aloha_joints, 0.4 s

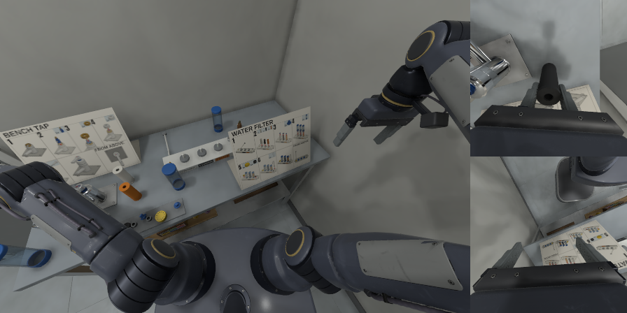R joints 34 -9 20 88 -16 95 -16, 316 -370 394, 0 0 -100, 0 100 0, 110. L joints 48 54 -39 37 34 74 -76, 382 745 90, 17 -1 -99, 6 100 0, 40. Torso joints 574. Base. Camera 45 -4 719, 59 -4 -80, -7 -100 0
[0.842, 0.936, -0.683, 0.648, 0.587, 1.293, -1.334, 0.37, 0.591, -0.161, 0.358, 1.541, -0.284, 1.664, -0.272, 1.00, 0.574, 0.000, 0.000, 0.000]

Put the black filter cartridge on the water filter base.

[0.704, 0.822, -0.710, 0.754, 0.528, 1.310, -1.266, 0.31, 0.591, -0.160, 0.358, 1.540, -0.284, 1.663, -0.272, 1.00, 0.574, 0.000, 0.000, 0.000]
